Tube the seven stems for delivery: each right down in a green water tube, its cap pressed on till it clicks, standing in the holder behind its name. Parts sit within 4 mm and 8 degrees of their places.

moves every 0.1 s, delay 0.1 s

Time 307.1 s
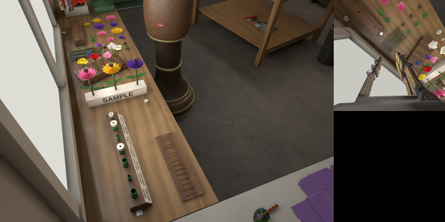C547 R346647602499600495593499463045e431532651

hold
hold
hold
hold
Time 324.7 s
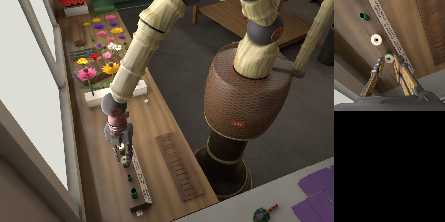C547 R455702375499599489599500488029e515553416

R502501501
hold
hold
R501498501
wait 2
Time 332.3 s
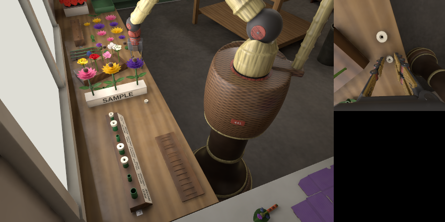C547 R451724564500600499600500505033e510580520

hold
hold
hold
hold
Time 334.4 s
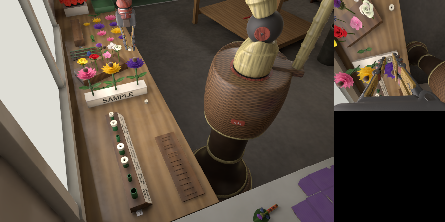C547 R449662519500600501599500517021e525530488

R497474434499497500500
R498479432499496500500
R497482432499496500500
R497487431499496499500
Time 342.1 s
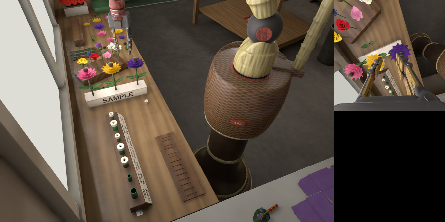C547 R444659510500600499600500500044e525528482

R503520568501507500500
R502524567501507501500
R502529565501506501500
R503532563501506500500
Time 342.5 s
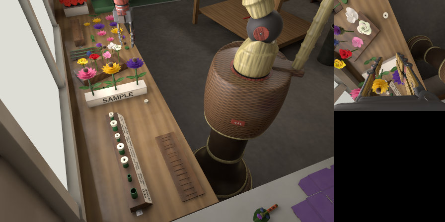C547 R444665534500600499600500492044e521537497

R503536560501506500500
R503541557501507500500
R503546551501507501500
R503548546502506501500
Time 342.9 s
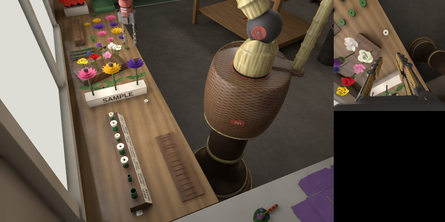C547 R445681561501600499598499482044e516553512

R503547536502505501500
R503544526502505501500
R502537516501504501500
R502530510501503500500
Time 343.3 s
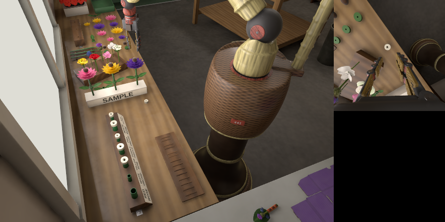C547 R446698576500600499597499475044e513570523

R501522506
R501515503501501501500
R501507501501501501500
hold
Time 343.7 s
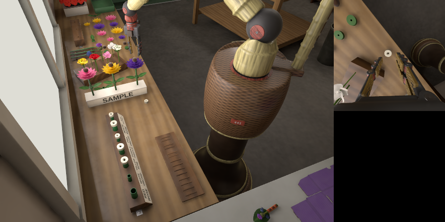C547 R446710581500600499596500471044e512579526

hold
hold
hold
hold
R500498497
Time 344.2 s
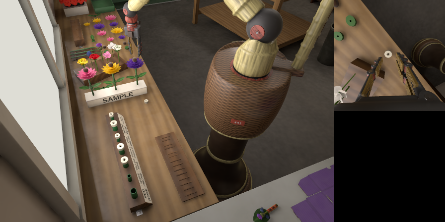C547 R446711581500600500596500471044e512580526

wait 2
R501498498
hold
R501499498500500500496
R500503499
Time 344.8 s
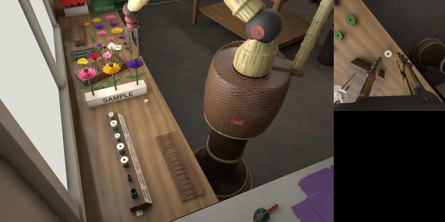C547 R446711580500600500596500471044e512579526

R500511501
R500519502
R500525502
R499523501
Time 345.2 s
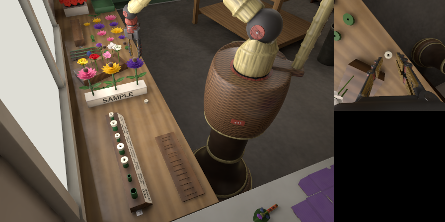C547 R446714581500600500596500471044e511584527

R500519499
R500510499
hold
hold
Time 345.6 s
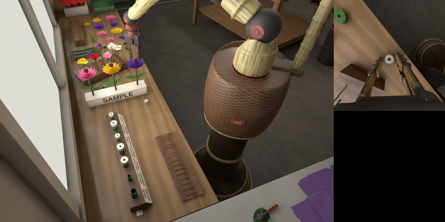C547 R445724581500600500596500471040e510591528

R502498499500500500481
hold
hold
hold
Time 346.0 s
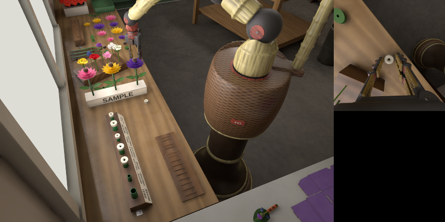C547 R446724582500600500596500471040e510591528

hold
hold
hold
hold
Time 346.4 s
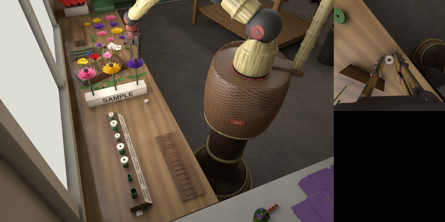C547 R446724582500600500596500471030e510591528

hold
hold
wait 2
R500486498
R501472497
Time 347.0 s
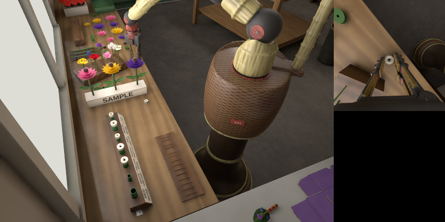C547 R446724582500600500596500471029e510591528

R500452491501499501500
R503441483500498500500
R503435472500497500500
R504438463499497499500
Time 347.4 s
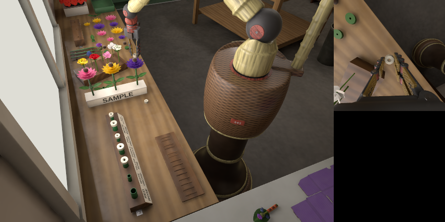C547 R446709579499600501596501472029e512576524

R504443455499497499500
R504447450
R505452445499498499500
R506456441499497499500
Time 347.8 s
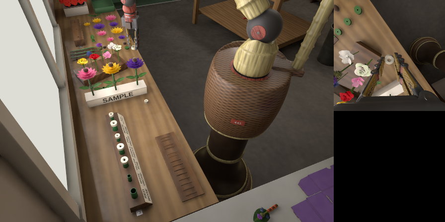C547 R447686563499600501597501475029e517554513

R507460439499497499500
R506462437499498499500
R506466435499498499500
R506468434499497499500
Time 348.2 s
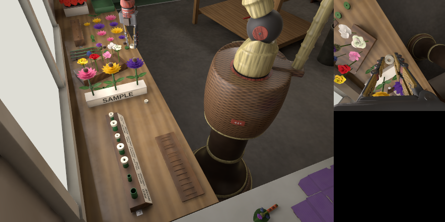C547 R449672542499600501598501478029e523537498

R507472433499497499500
R506473433
R507476431499498500500
R507478431499497500500
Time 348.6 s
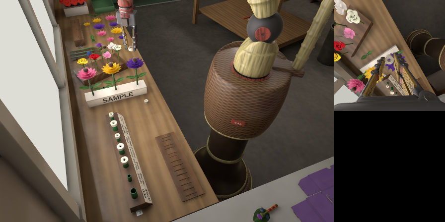C547 R452660517500600501598501482029e530525483

R507480430499497499500
R507482431499498499500
R507485430499498499500
R507487430499497500500
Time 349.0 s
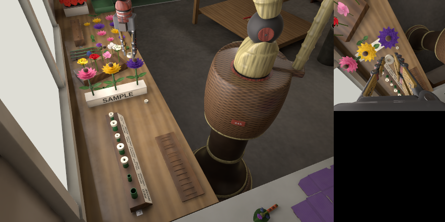C547 R454652489500600501599501485029e536518470

R508488430499497500500
R508490430499498500500
R508492430499498499500
R507495429499497499500
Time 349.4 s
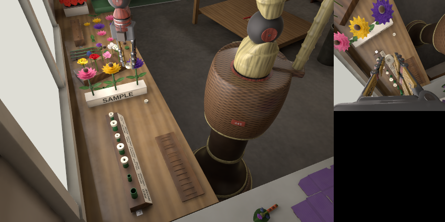C547 R457648462499600501599501488029e541514458

R507497429498497500500
R507499429498497500500
R508501430
R508503429499498500500
